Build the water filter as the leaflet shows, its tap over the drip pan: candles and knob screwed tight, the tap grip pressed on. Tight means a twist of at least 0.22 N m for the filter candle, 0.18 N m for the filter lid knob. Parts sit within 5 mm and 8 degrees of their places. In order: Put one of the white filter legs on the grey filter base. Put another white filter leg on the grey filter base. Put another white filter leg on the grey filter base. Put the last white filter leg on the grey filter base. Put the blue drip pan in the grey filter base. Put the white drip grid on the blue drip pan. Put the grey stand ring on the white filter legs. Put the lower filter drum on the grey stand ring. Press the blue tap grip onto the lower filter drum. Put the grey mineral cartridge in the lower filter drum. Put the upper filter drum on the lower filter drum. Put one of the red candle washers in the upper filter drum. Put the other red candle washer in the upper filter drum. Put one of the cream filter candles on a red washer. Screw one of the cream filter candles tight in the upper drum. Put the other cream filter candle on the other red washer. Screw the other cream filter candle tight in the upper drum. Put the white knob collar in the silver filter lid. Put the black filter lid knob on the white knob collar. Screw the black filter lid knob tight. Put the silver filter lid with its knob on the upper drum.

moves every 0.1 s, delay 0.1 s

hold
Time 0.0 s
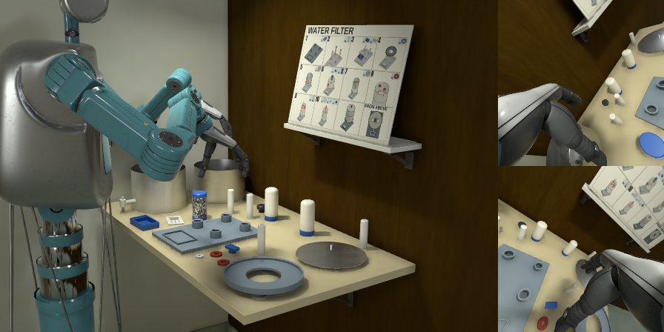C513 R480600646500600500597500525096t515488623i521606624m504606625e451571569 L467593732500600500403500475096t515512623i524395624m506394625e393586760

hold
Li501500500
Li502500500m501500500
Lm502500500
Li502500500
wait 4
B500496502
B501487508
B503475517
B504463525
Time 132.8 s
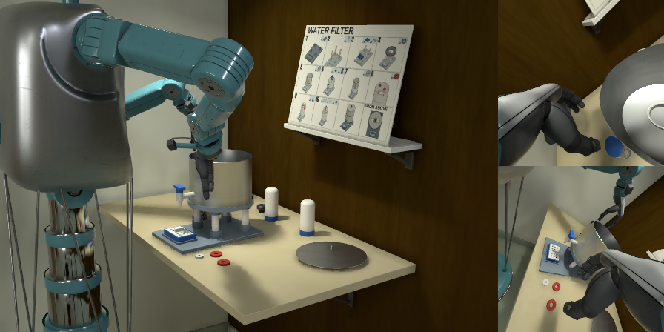C513 R473604612504600501500499600056t515511624i524582625m506582625e486521528 L463596711500600501420500440066t515494624i524413625m506413625e377568713

R528510487499509503500 L491549503499513500500
R521509494500507502500 L492546503500512500500e480501504
R512505498 L493539503500511500500
L494532503500509500500
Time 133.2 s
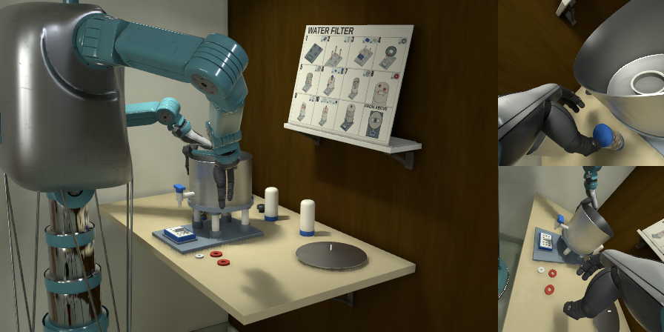C513 R484608607500600500512500599056t515511624i524582625m506582625e484520523 L459617712499600500410500456066t515494624i524413625m506413625e366570715

L495523502500506499500
L496516501500504499500
L498508501
L500503500
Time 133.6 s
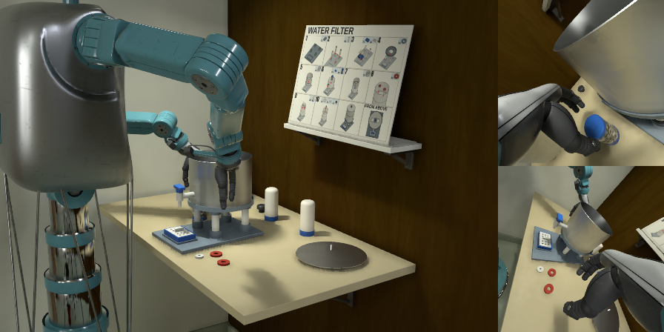C513 R484608607500600500512500599056t515511624i524582625m506582625e484520523 L457626713500600500407500464066t515494624i524413625m506413625e363570715

hold
hold
hold
L500510500t500493500i500506500m500505500
L500520499500501501500
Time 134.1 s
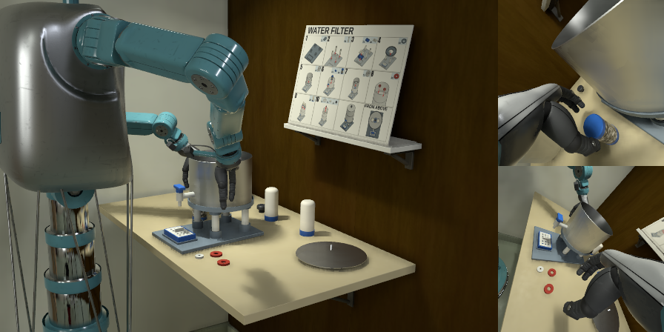C513 R484608607500600500512500599056t515511624i524582625m506582625e484520523 L458626713500600500407500464066t515494624i524413625m506413625e362570715

L500522499m500505500
L500517500500500500500t500495500i500505500m500505500
L500509500i500505500m500505500
Lt500496500i500505500m500505500
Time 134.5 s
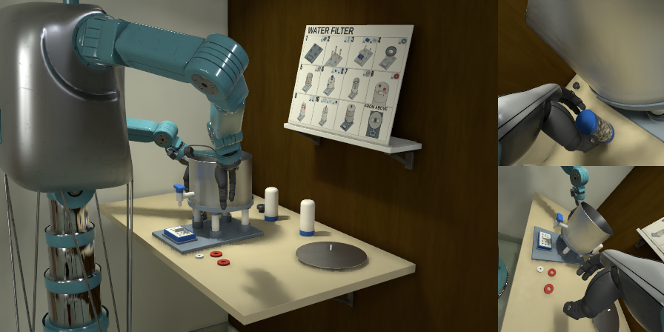C513 R484608607500600500512500599056t515511624i524582625m506582625e484520523 L458634713499600500406499465053t516487624i524419625m506419625e364572712

L500500500t499496500i500505500m500505500
Li500505500m500505500
Lt500499500i499500500m500501500
Lt501495500i499501500m500501500
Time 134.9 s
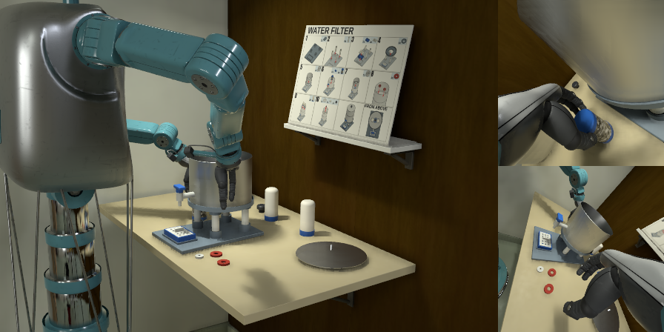C513 R484608607500600500512500599056t515511624i524582625m506582625e484520523 L458635713500600500407500464045t515484624i524425625m506423625e364572712

Lt501490499i499503500m500503499
Lt501489499m500504499
Lt501489498i500506499m500506498
Li500507499m500507499
L500498500
L500487500
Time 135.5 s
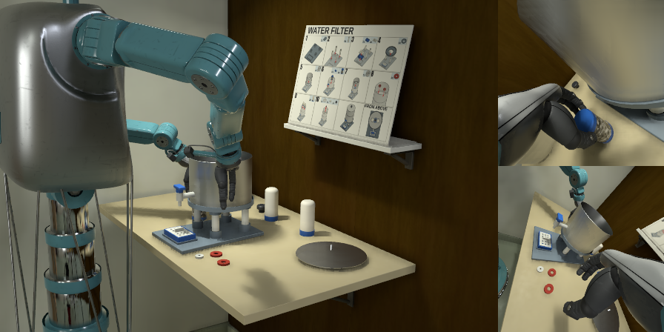C513 R484608607500600500512500599056t515511624i524582625m506582625e484520523 L458635713500600500407500464043t516483624i524425625m506423625e364572712

L500473500
L501461501
L501454500
L501450500
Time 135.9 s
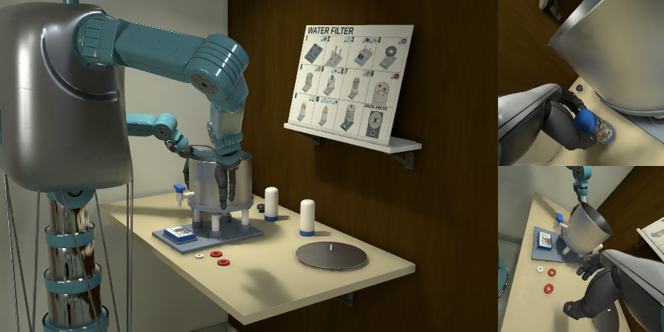C513 R484608607500600500512500599056t515511624i524582625m506582625e484520523 L457625713500600500407500464043t516483624i524425626m507424626e363570715

L500448500500499500500e504486515
L500447500e507485515
L500447500e510486514
L500447500e513486512
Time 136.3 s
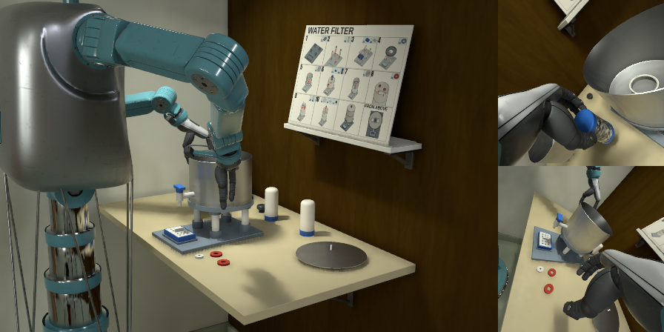C513 R484608607500600500512500599056t515511624i524582625m506582625e484519523 L458603713500600500407500464043t516483624i524425626m507424626e364565721

L501447500500499500500e516486511
L502448498e520485510
L505450493
L511455482499499501500
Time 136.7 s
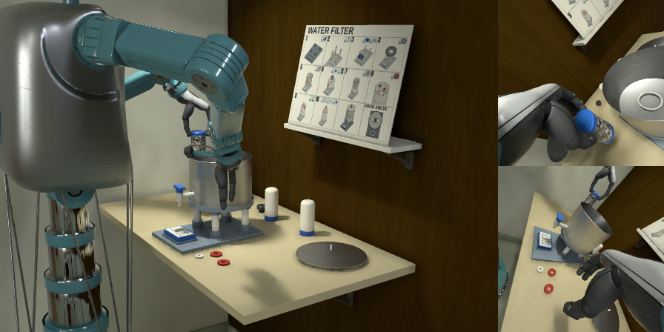C513 R484608607500600500512500599056t515511624i524582625m506582625e484520523 L458581713500600500407501463043t516483624i524425626m507424626e370559726

L517465471
L523480462500499500500
L526493458
L526502456
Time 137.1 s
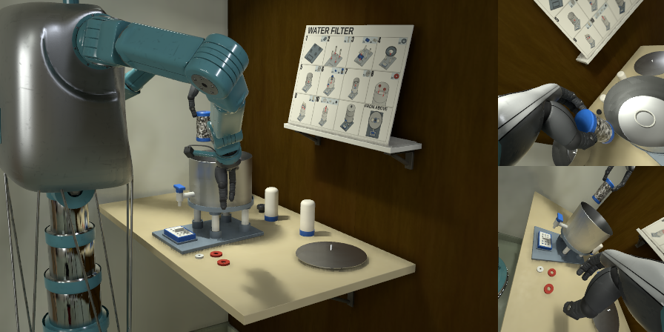C513 R484608607500600500512500599056t515511624i524582625m506582625e484520523 L464566702500600500408500461043t516483624i524425626m507424626e387555723

L526507457
L522516464500499500500
L516525473
R500500500 L508533485
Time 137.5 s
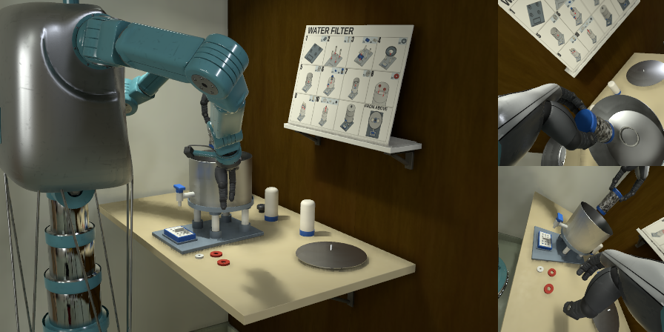C513 R484608607500600500512500599056t515511624i524582625m506582625e484520523 L475570684500600500408500461043t516483624i524425626m507424626e400557711

L503536494
L500537500e485512500
L499536501e485510500
L499534500e487510498
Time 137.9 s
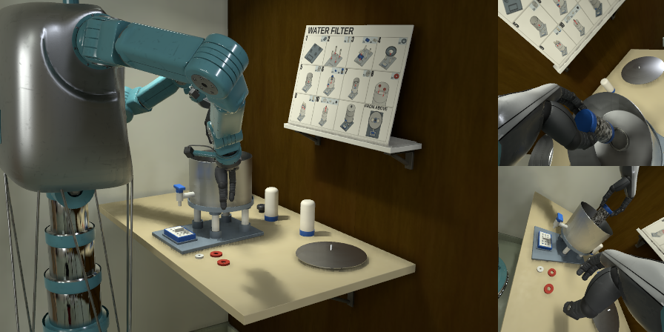C513 R484608607500600500512500599056t515511624i524582625m506582625e484520523 L477584680500600500408500460043t516483624i524425626m507424626e397562708

L500531500
L500524500
L499517500
L500508500
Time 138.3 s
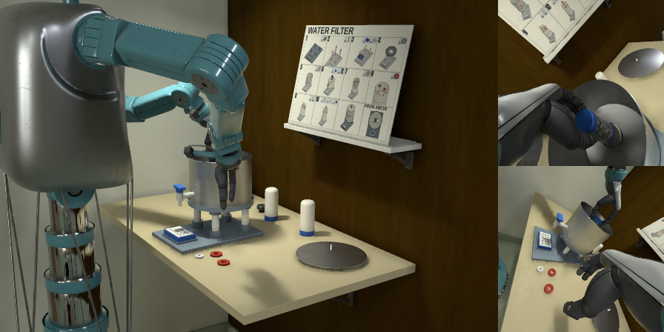C513 R484608607500600500512500599056t515511624i524582625m506582625e484520523 L477598680500600500408500460043t516483624i524425626m507424626e393566706

hold
hold
hold
hold
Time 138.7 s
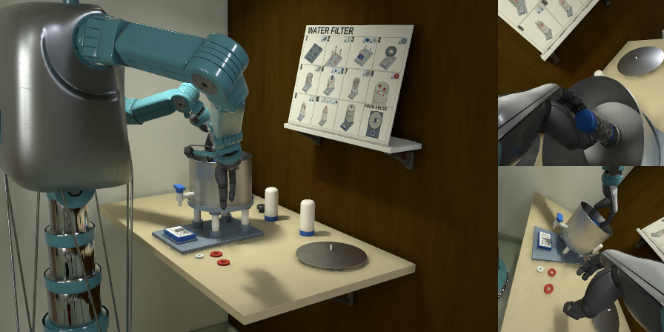C513 R484608607500600500512500599056t515511624i524582625m506582625e484520523 L477600680500600500408500460043t516483624i524425626m507424626e392566706

hold
L499508499501500500500
L499517499501500501500
L500518499501500501500
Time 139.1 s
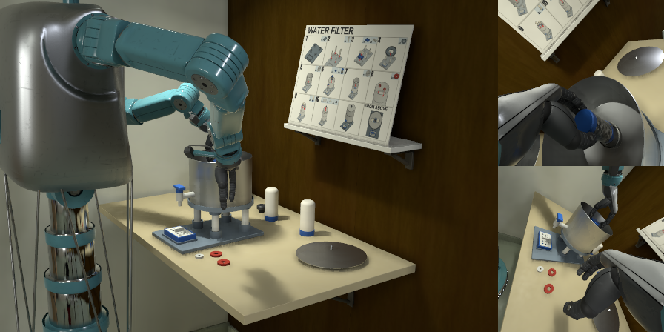C513 R484608607500600500512500599056t515511624i524582625m506582625e484520523 L477601680500600500408500460043t516483624i524425626m507424626e392567706

L500513500
L499507499
L499502500
hold
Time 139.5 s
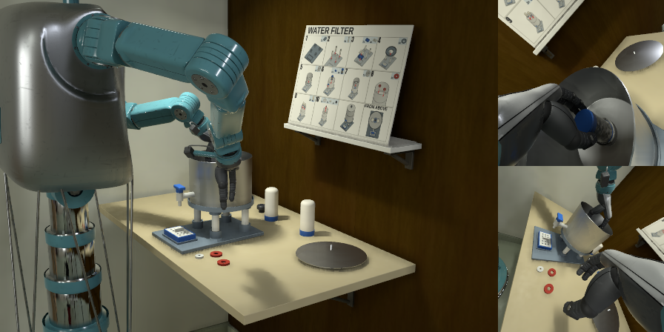C513 R484608607500600500512500599056t515511624i524582625m506582625e484520523 L477607680499600501408499460043t516483624i524425626m507424626e391568704

hold
L500500500t501494499i500503499m500503499
Lt500499500i500501500m500501500
Lt500501500i500499500m500499500
Lt500501500i500498500m500498500
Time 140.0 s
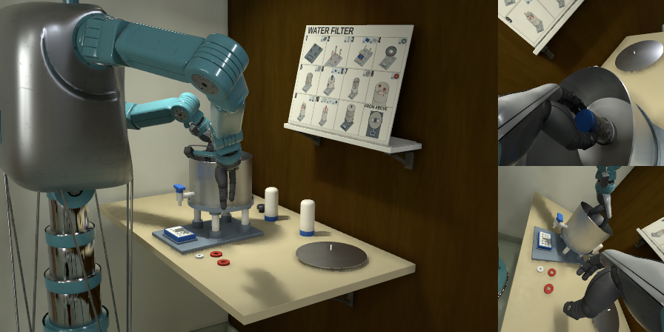C513 R484608607500600500512500599056t515511624i524582625m506582625e484520523 L477607680499600501408500460044t516484624i524425625m507424626e391568704

Lt500502500i500497500m500497500
Lt500502500i500497500m500497500
Lt500507500i500492500m500493500
L501498500t499505500
L500490500
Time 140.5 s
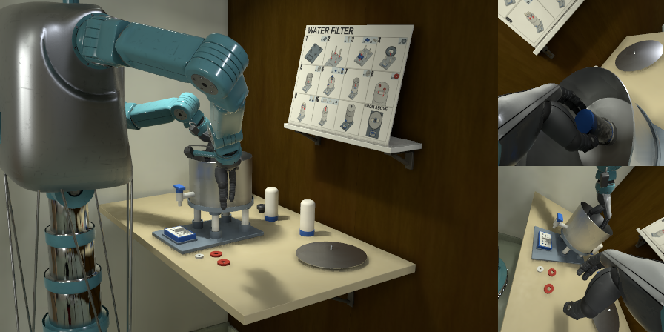C513 R484608607500600500512500599056t515511624i524582625m506582625e484520523 L477607680499600501408500460056t516489624i524419626m507418626e391568704

L500480500
L500474500
L500471500i499500500e509490506
L500471500
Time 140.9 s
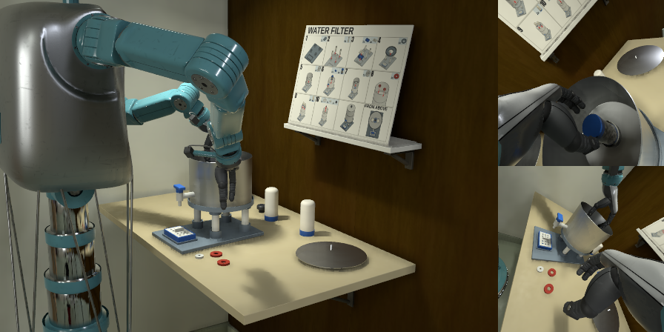C513 R484608607500600500512500599056t515511624i524582625m506582625e484520523 L477598680499600501408500460060t515491624i524415625m507415626e392567705

L500473500
L500477500
L500482500
L500490500
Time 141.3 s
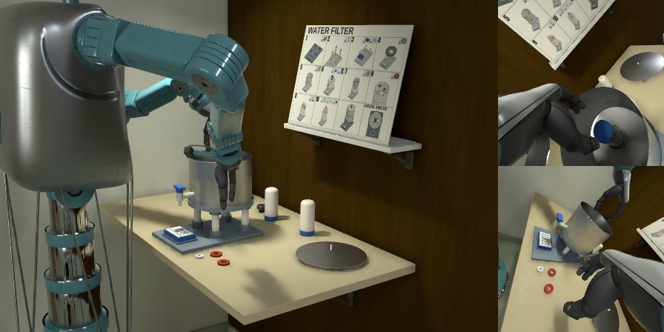C513 R484608607500600500512500599056t515511624i524582625m506582625e484519523 L477588680499600501408500460061t515491624i523415625m507415626e396563707

hold
hold
hold
L496499513500500499500t500494500i500505500m500505500
L491498527501499498500t500489500i500510500
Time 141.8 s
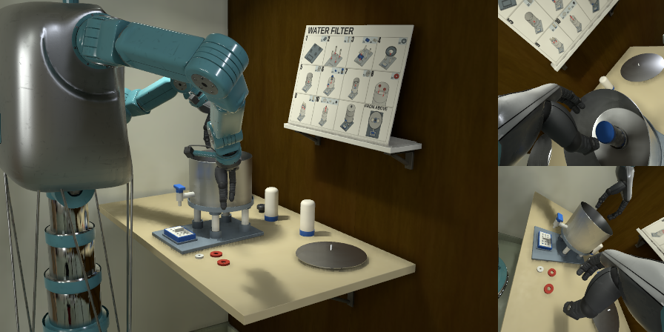C513 R484608607500600500512500599056t515511624i524582625m506582625e484519523 L477586680499600501408500460061t515491624i523415625m507415626e397562707

L487498539501498498500t500495500i500505500m500505500
L485499545501498497500t500496500i500505500m500506500
L484503548501498497500t500501500i501500500m500502500e467495527
L484508548501498497500t500497500i500503500m500502499
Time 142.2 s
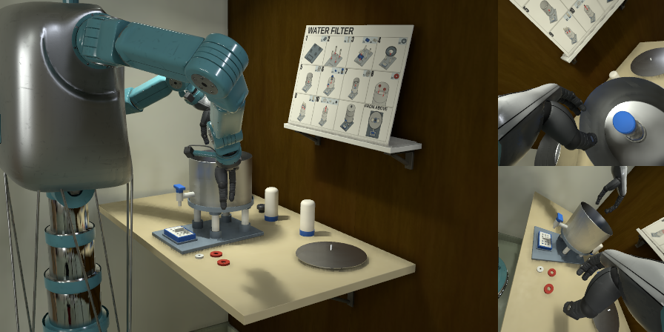C513 R484608607500600500512500599056t515511624i524582625m506582625e484519523 L472585695502600503409503459047t515484624i523423625m507421626e387562716

L485513547501498497500t500499500i500502500m500503500
L485517546501498497500i500501500m500502500
L485520544501498497500t500495499i500503499m500504499
L485523544502498497500t500499500i500501500m500501500
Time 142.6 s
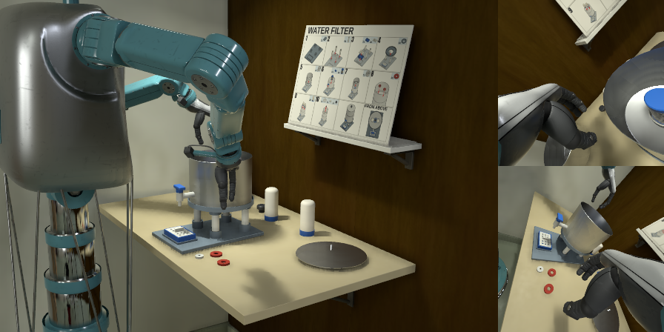C513 R484608607500600500512500599056t515511624i524582625m506582625e484520523 L466590715507600504410508456042t515483624i524425625m507425625e372560724

L486525543502498497500t500495500i500503500m500502500
L486526542502498497500t500501500i500499500m500499500
L486527541501498496500i500499500m500499500
L486527541501498496500t500502500e481494504
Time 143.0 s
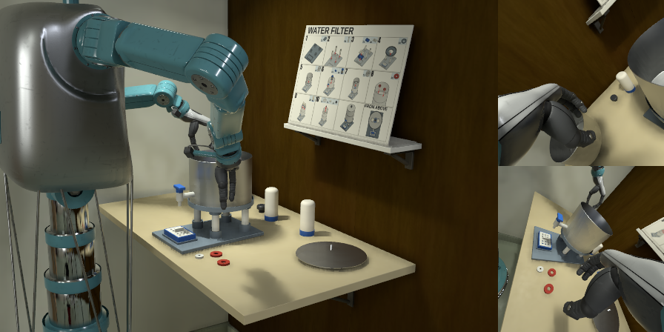C513 R484608607500600500512500599056t515511624i524582625m506582625e484520523 L460601733511599507412513454037t515479624i524427625m507427625e360559727

L486526540502498497500
L487525538502498497500
L489522533
L491518527501499498500
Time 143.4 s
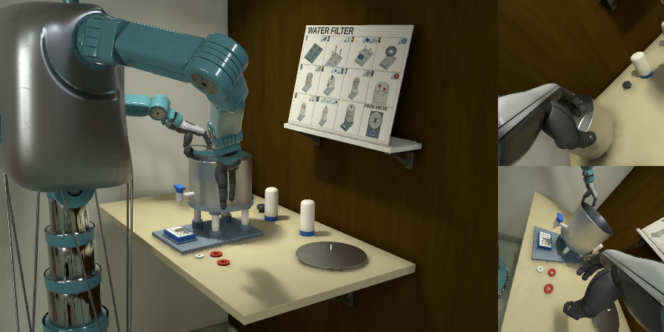C513 R484608607500600500512500599056t515511624i524582625m506582625e484519523 L454612751515598509414518452040t515481624i524426625m507426625e354557728

L493513520501499498500
L495509513
L497504507
hold
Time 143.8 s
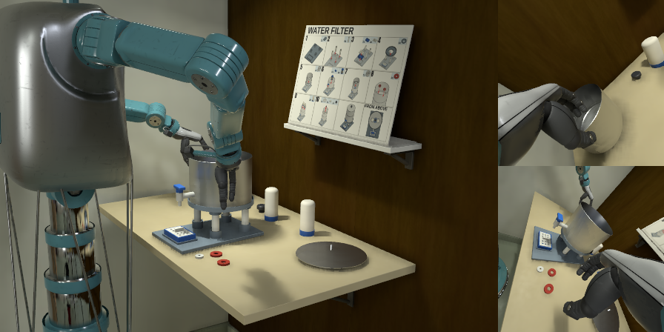C513 R484608607500600500512500599056t515511624i524582625m506582625e484519523 L451618760518598510415520451040t515481624i524426625m507426625e353557728

hold
hold
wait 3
L501501499
hold
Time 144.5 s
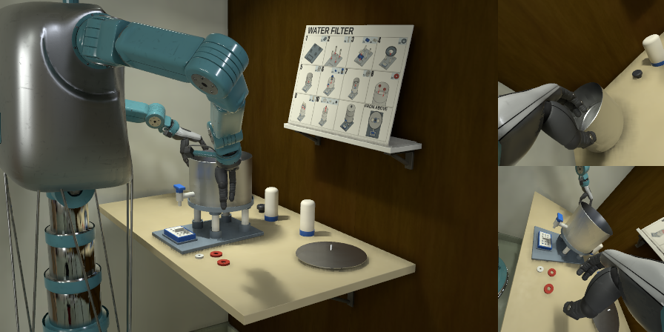C513 R484608607500600500512500599056t515511624i524582625m506582625e484519523 L451618760518598510415520451040t515481624i524426625m507426625e353557728

hold
hold
L501506499500503499500
L501512498500507499500
L501516498500509500500
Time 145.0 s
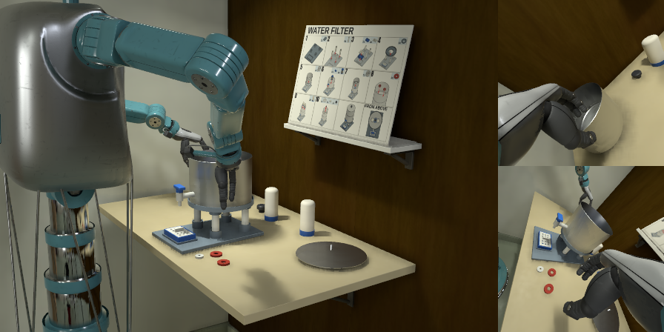C513 R484608607500600500512500599056t515511624i524582625m506582625e484519523 L451619760518598510414521452040t515481624i524426625m507426625e354557728

L501516499500509500500
L501518500500506500500
L501521500500503500500
L500522499
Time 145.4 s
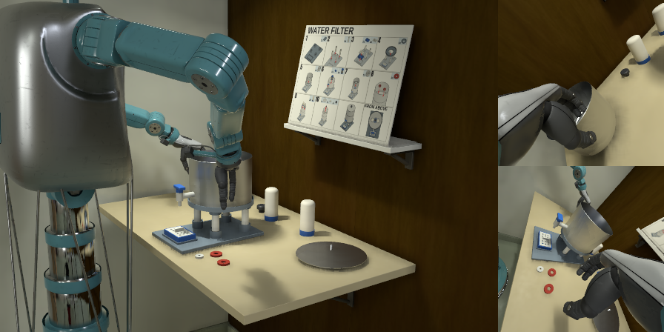C513 R484608607500600500512500599056t515511624i524582625m506582625e484519523 L452626760519598508410521463041t515481624i524425625m507425625e357556729

L500520500
L500518500
L500514500
L500507499i500502500
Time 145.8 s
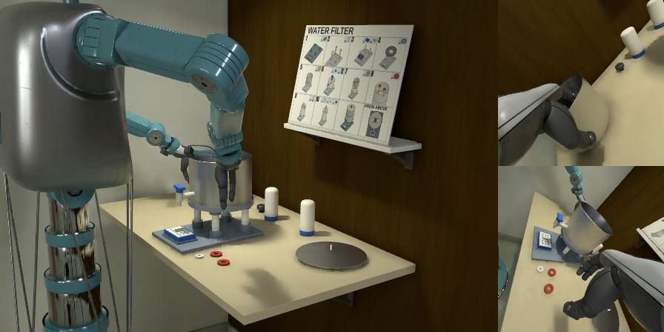C513 R484608607500600500512500599056t515511624i524582625m506582625e484519523 L452635760519598507409521464041t515481624i524425625m507426625e361558727

L499503499
hold
hold
Lt501493500i497499500m498507500
L499501499501501500500t502482500m497510501
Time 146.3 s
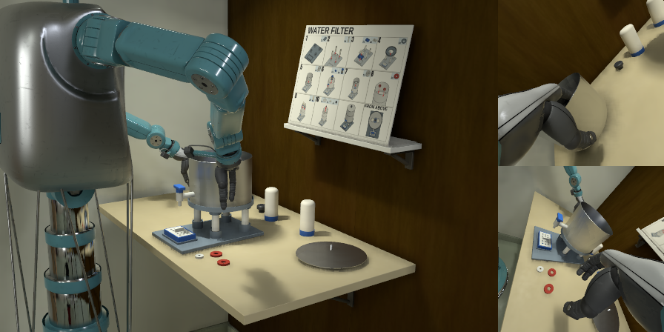C513 R484608607500600500512500599056t515511624i524582625m506582625e484519523 L452636760520598507409521463041t515481624i524425625m507426625e362559727

Lt504471493i498499500m498510501
Lt506465485m499511500
Lt506467482i501510501m500513498
Lt505473481m500513497
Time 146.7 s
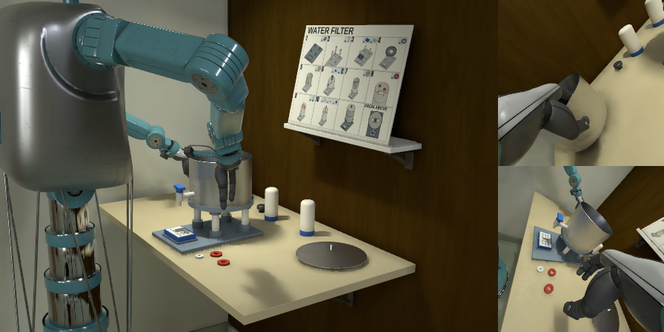C513 R484608607500600500512500599056t515511624i524582625m506582625e484519523 L452637759520598508409521464003t520448615i521423625m504437626e362559727

Lt504479483m501514495
Lt503478480m501516494
hold
L500501501t502480481
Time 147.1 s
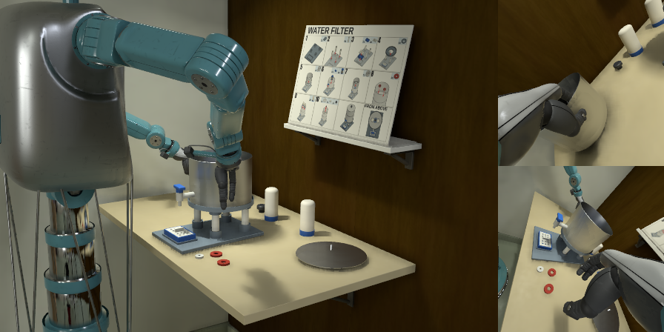C513 R484608607500600500512500599056t515511624i524582625m506582625e484519523 L452636759520598507409521464000t523441612i522427627m504440627e362559727

Lt501481482m501515493
Lt501481483
L500499501
L500488500
L502474498
